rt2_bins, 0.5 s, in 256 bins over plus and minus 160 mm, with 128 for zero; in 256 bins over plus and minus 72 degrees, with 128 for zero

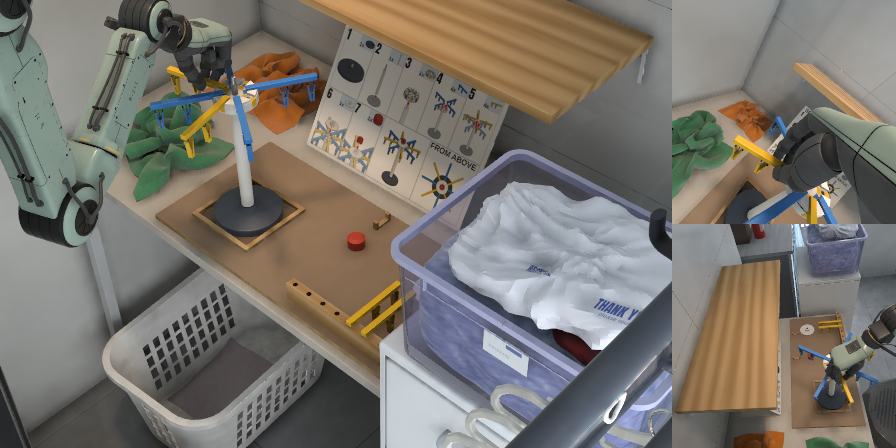R 437 322 319, 7 9 -99, 85 52 10, 6, tips 20 44 149, 31 69 150, 9 70 149, -13 51 67. Camera 22 -1264 1437, 28 68 -68, 91 -41 -3

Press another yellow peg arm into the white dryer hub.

0 109 101 128 128 128 193 255 128 128 128 128 128 128 128 128 128 128 128 128
